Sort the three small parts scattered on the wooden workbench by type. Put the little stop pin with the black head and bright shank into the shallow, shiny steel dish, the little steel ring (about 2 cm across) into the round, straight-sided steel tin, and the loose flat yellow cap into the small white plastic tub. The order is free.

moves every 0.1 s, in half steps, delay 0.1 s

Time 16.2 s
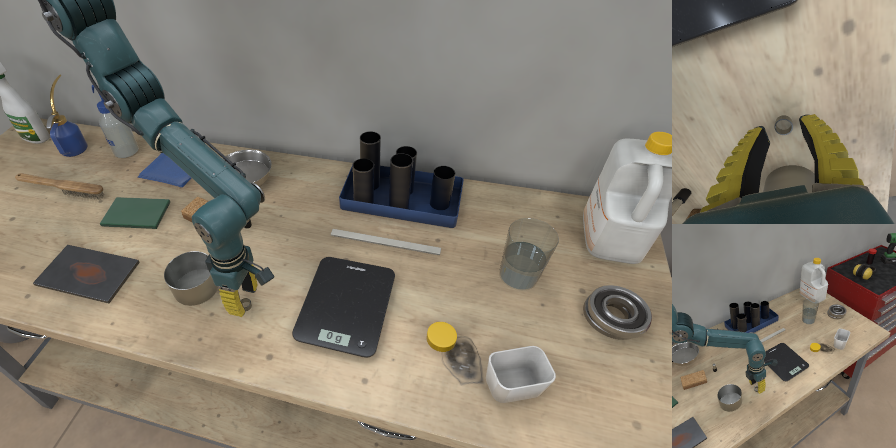C546 R443700391500600501472501404044e402607443

R500520500
hold
hold
R499502502500500500490
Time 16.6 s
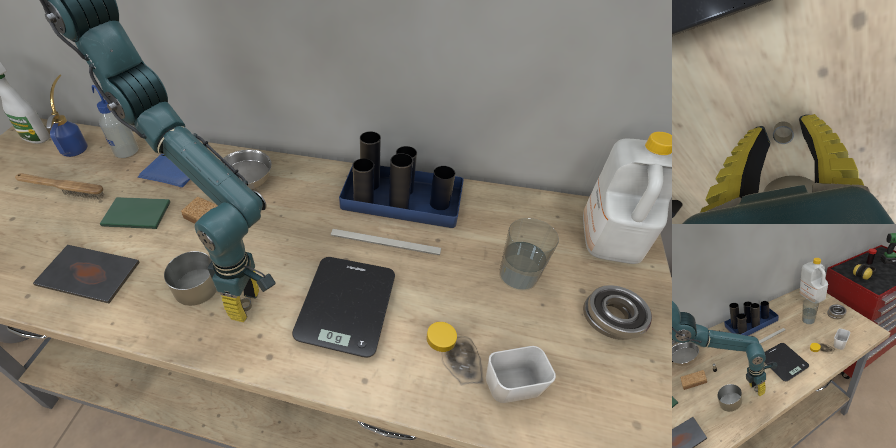C546 R443703391500600500472500404044e404607442

R499502502500500500490
R499502502500500500490
R501502503500500500477
hold
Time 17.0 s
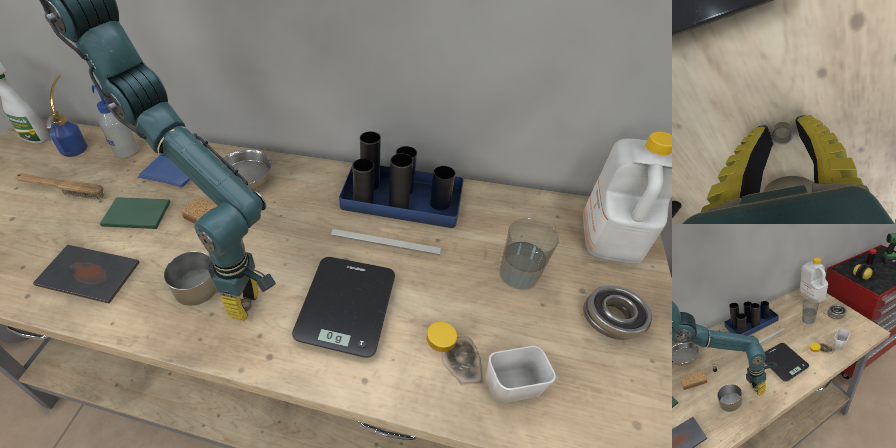C546 R443703391500600500472500404033e404607442

hold
hold
hold
hold
R499500502500500500494
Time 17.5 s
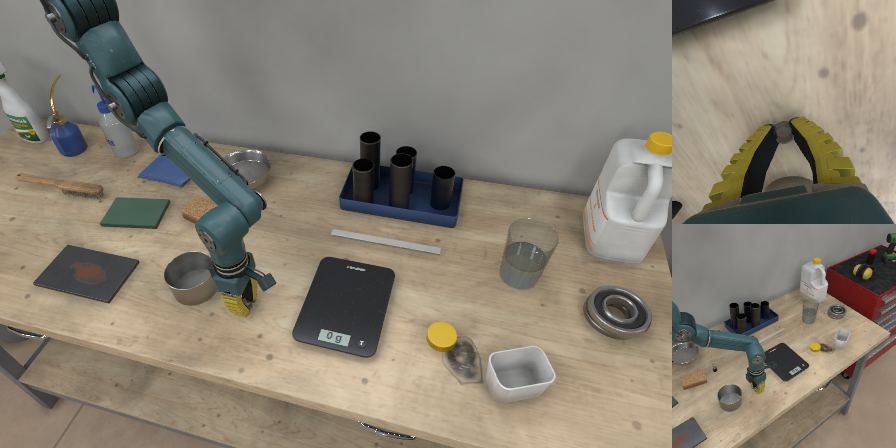C546 R443704391500600500473500404018e404607442

hold
hold
hold
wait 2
R500478500
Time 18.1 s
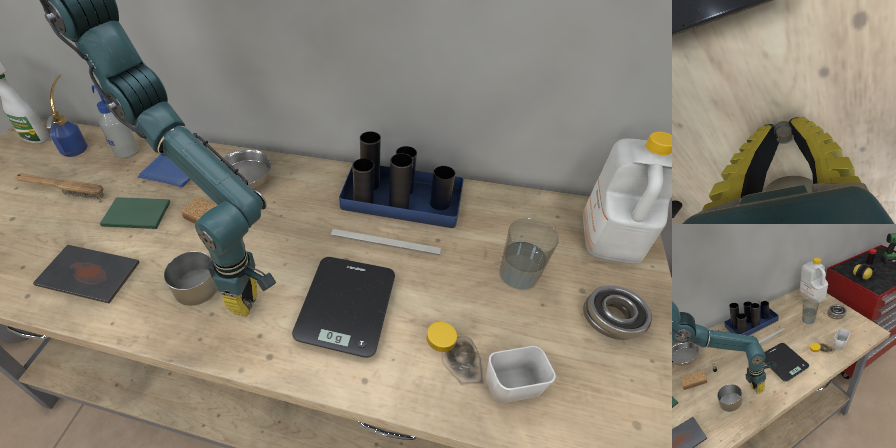C546 R443703391500600500473500404018e403607442

R498454499
R496430500500500500506
R488418505
R468426515
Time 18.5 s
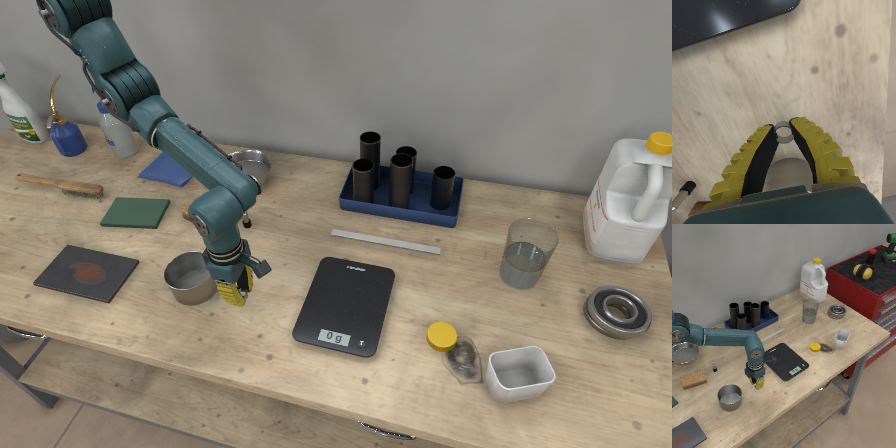C546 R443692391501600499472500404018e399607445

R444444526
R428468536
R422488539
R421502536
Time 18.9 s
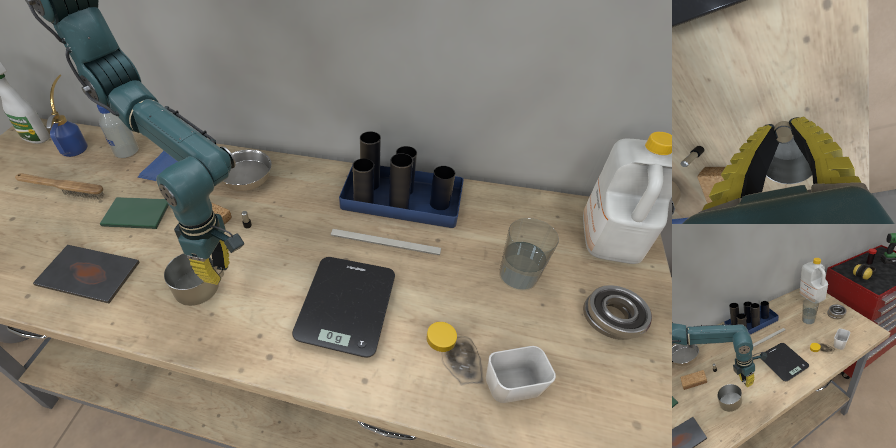C546 R430682397501600500472500404018e388606454

R427508535
R443508529
R457508523
R477504511
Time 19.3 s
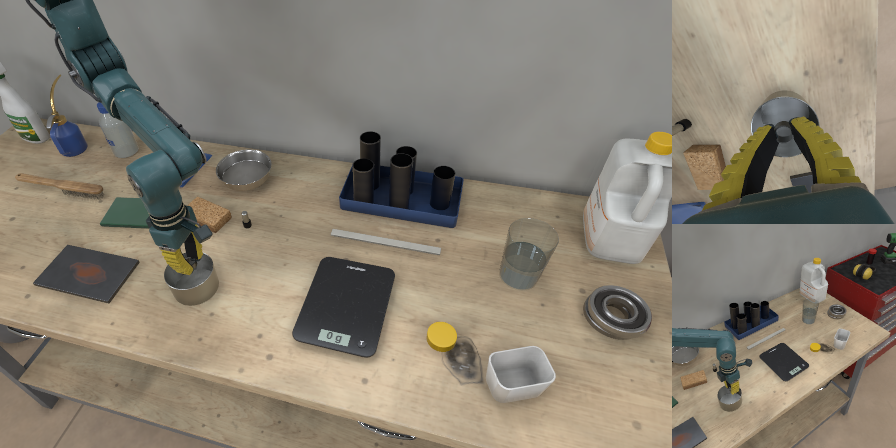C546 R415683404500600500473500404018e378603466

hold
hold
hold
R500514500
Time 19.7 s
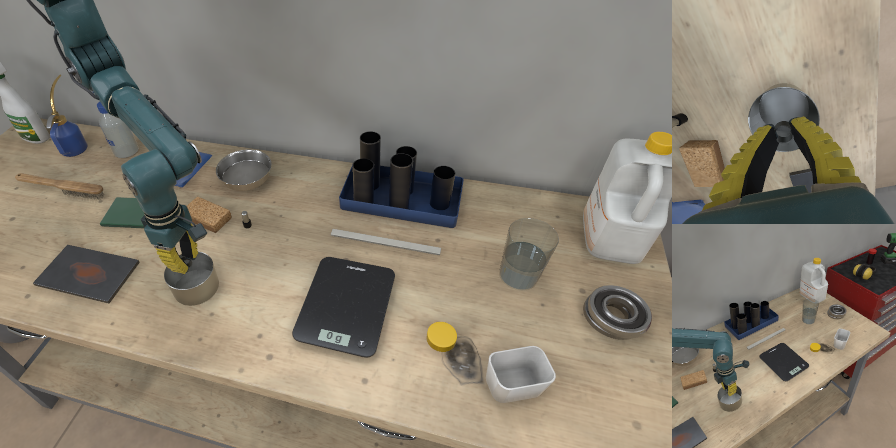C546 R414683405500600500473500404018e378603467

R500530500
R500546500
R500558500
R500560500
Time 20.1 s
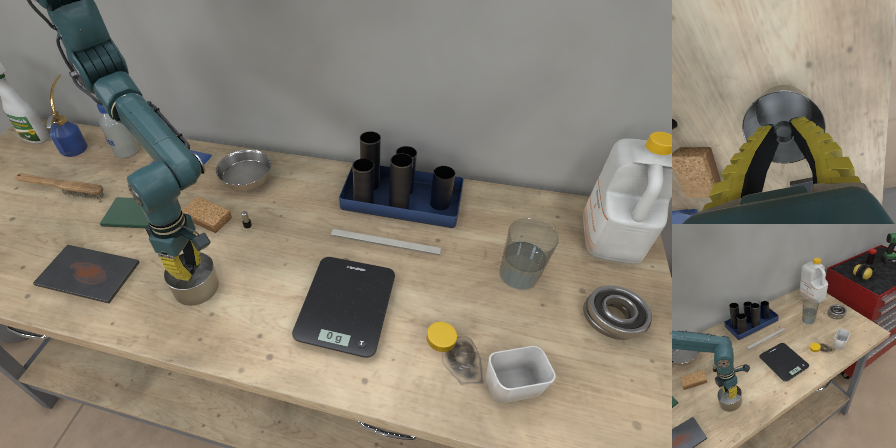C546 R414691405500600500473500404018e379604465

R499552502
R499538502
R500524500
R500512500
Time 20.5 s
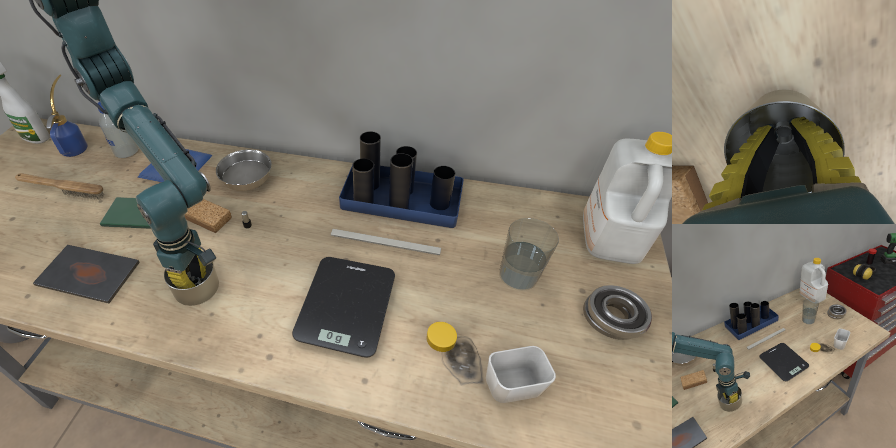C546 R414702405500600500473500404018e382607462

hold
hold
hold
R500500500500500500515
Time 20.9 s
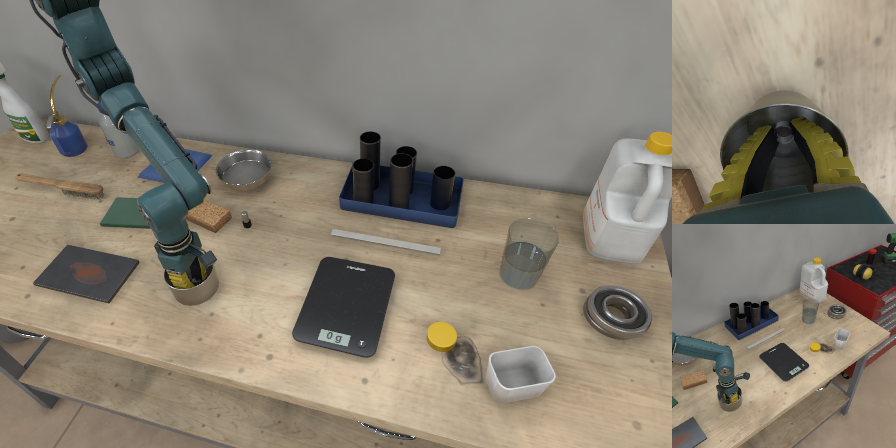C546 R414702405500600500473500404018e382607462

R500500500500500500511
hold
hold
R500496500
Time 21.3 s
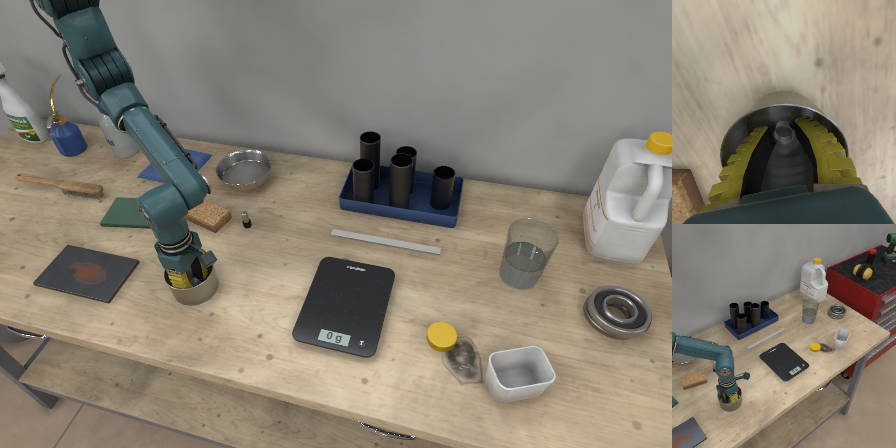C546 R414702405500600500473500404028e382607462

R500476500
R500450500
R502426501
R504414509
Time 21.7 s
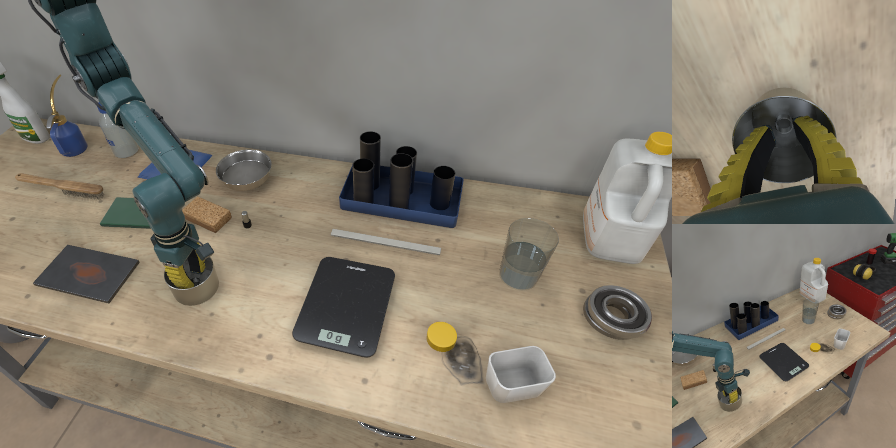C546 R414695405500600500472500404028e381605464

R520434537
R536464567
R541486579
R541496574
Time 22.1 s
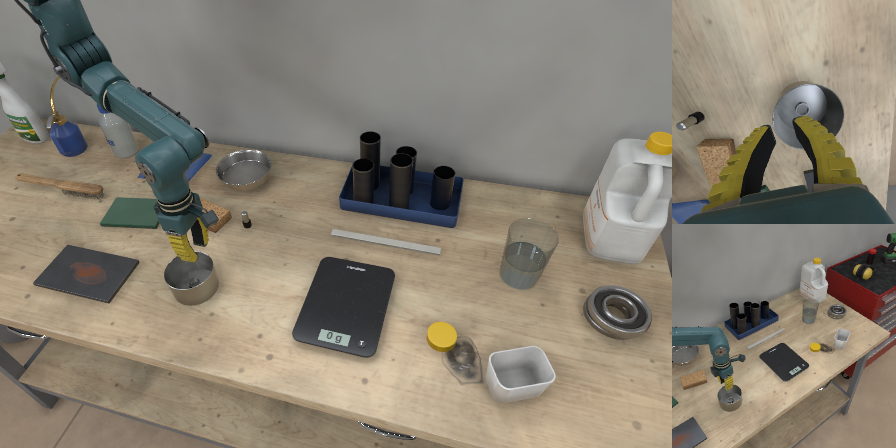C546 R418683415500600499472499404028e371601467

R537500573
R536500572
R537502573
R541506574
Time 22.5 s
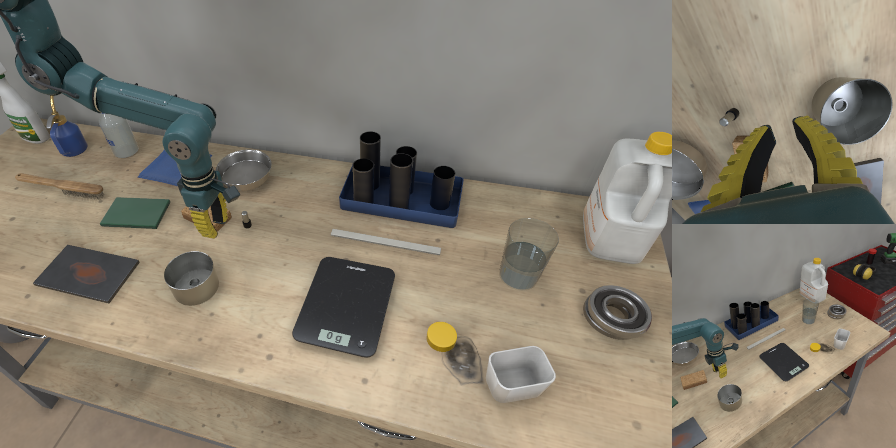C546 R426683430500600499472499404028e361599457

R538510575
R537512573
R530516560
R524518546
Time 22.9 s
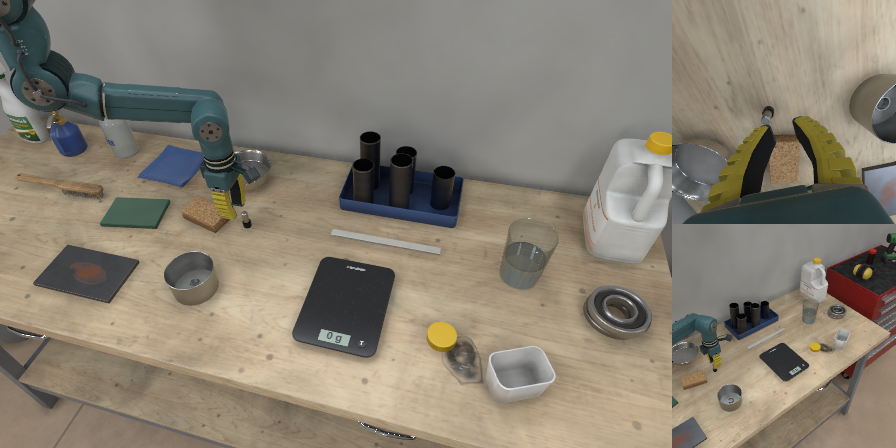C546 R434685446500600499473499404028e363600445

R514514525
hold
hold
hold
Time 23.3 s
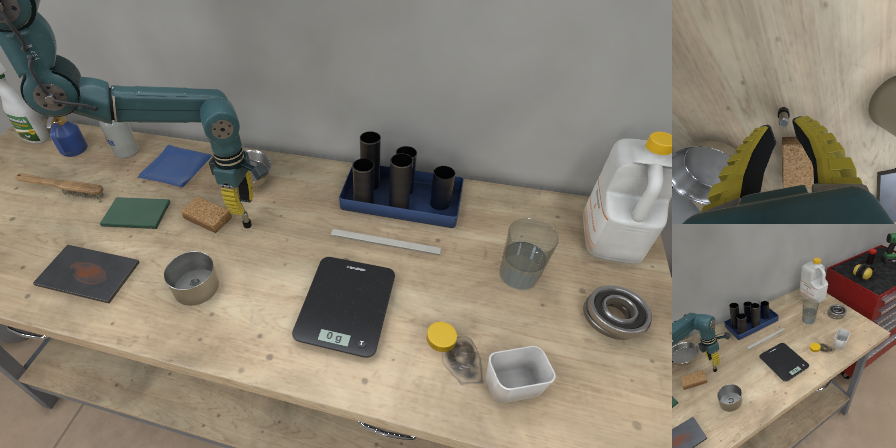C546 R436687450500600499472499404028e367602443

R500510500500500500510
R500524500
R502538501
R500548500
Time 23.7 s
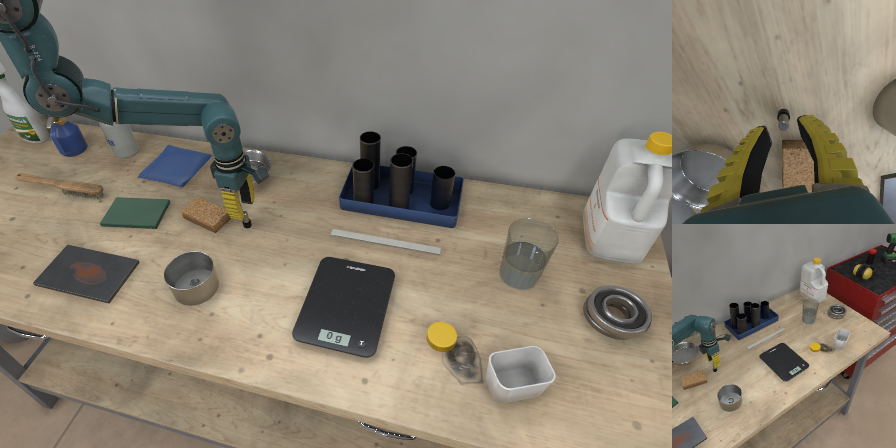C546 R436691450500600499472499404039e368602443

R500550500
R500544500
R500530500
R500520500
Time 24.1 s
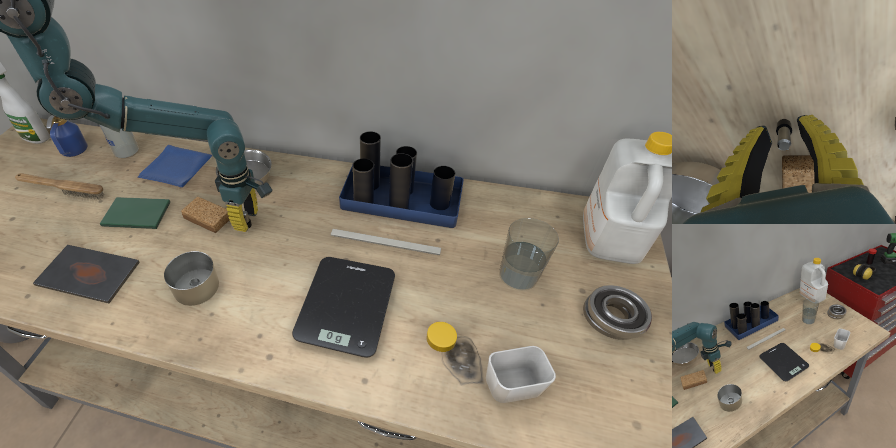C546 R436701451500600499472499404039e372605444

hold
R500502500
hold
hold
R500500500500500500471
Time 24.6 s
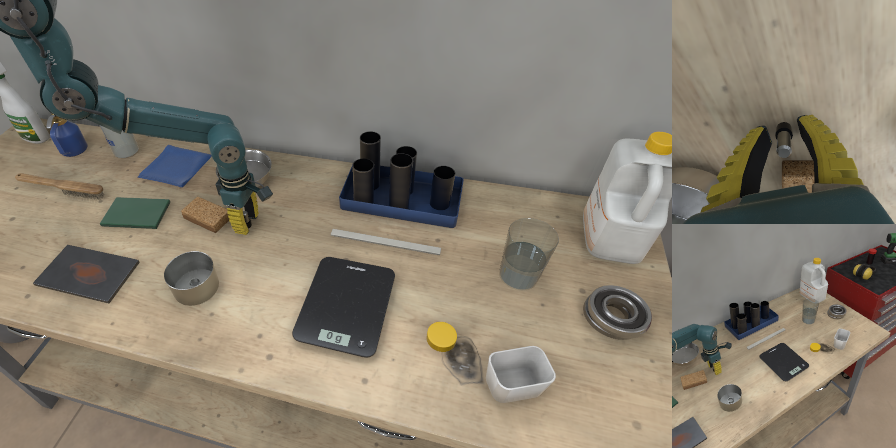C546 R436702451500600500472500404039e373605445

hold
hold
hold
hold
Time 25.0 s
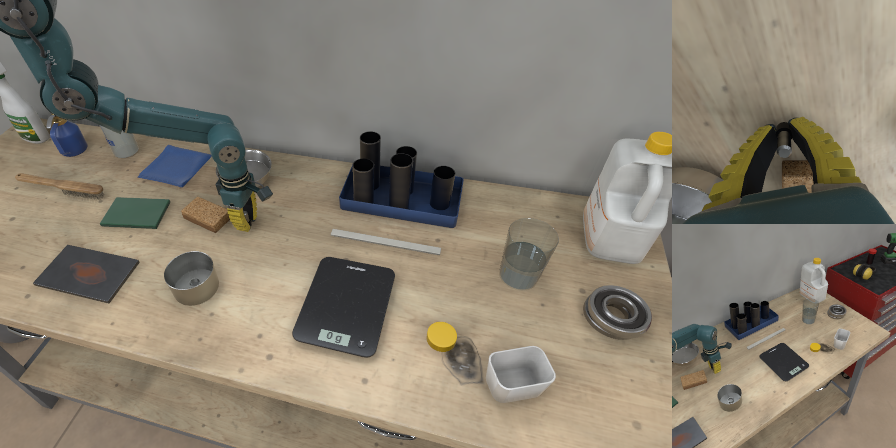C546 R436702451500600499472500404016e373605445

hold
R500496500
R500476500500500500495
R500452504
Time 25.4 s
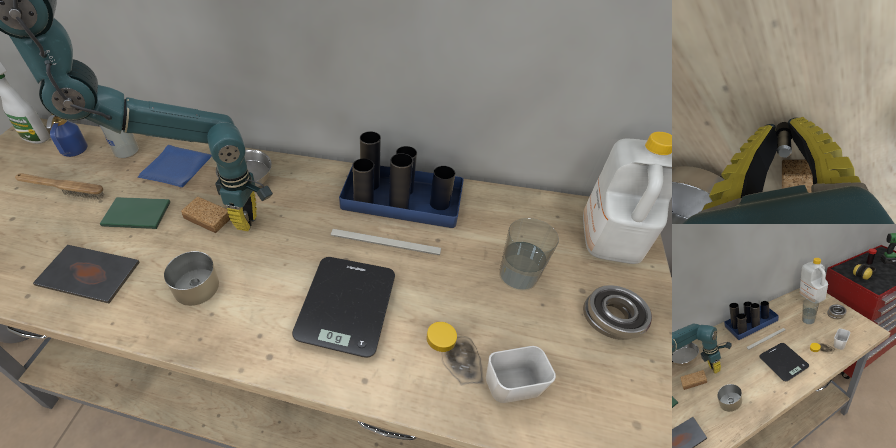C546 R436701450500600499472499404015e373605445

R496438530
R493438559502500501506
R489456584
R489478597
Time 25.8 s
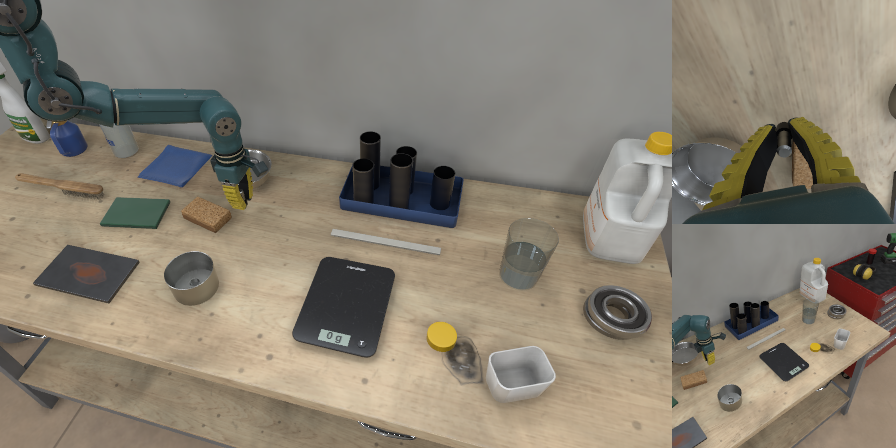C546 R435689459501600500472500404015e369602439

R487490605
R486492607
R484494602
R488496595
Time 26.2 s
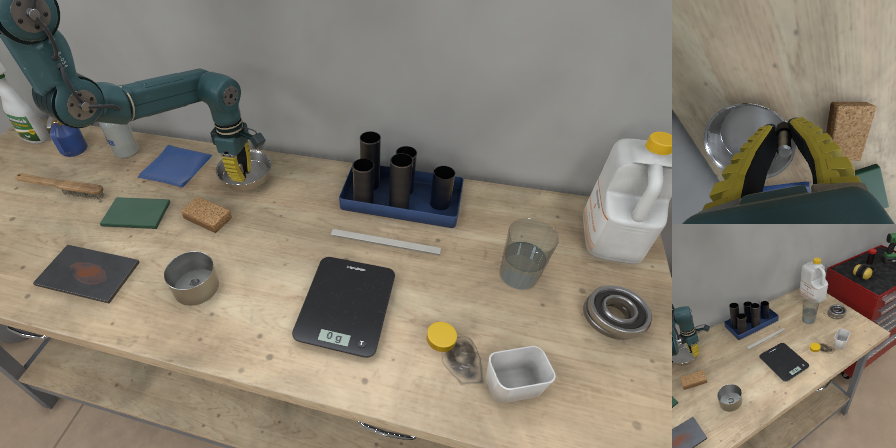C546 R431687481501600499472500404015e378603433

R490498578
R493498559
R495498531
hold
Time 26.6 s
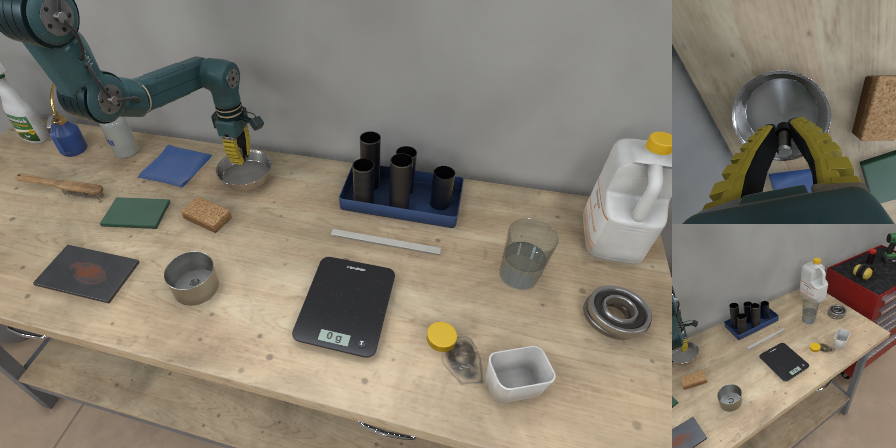C546 R429686496500600500472500404015e386605439

hold
R500500500
R500502500
R500516500
R500532500
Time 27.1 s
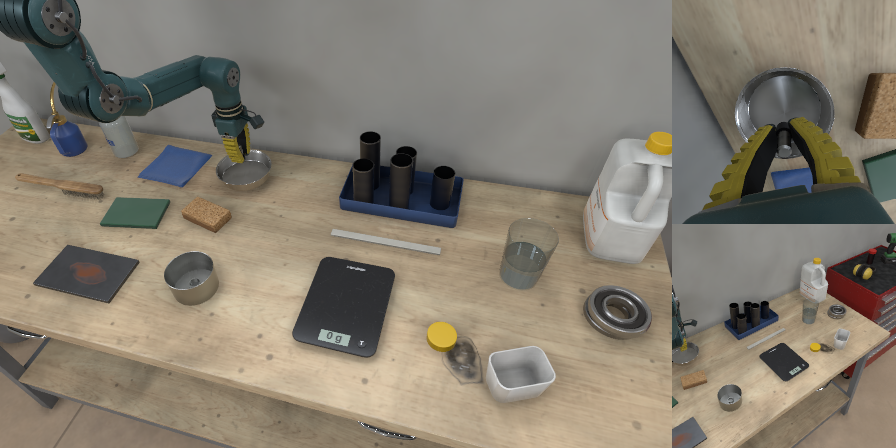C546 R429686496500600500472500404015e386605439

R500546500
R500550500
R500540500
R502526501
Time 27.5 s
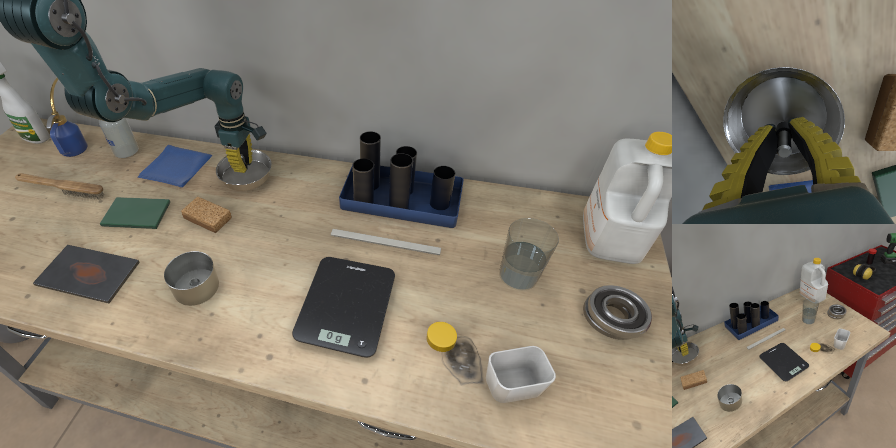C546 R429695496500600500472500404015e387606442

R500512500
hold
hold
hold
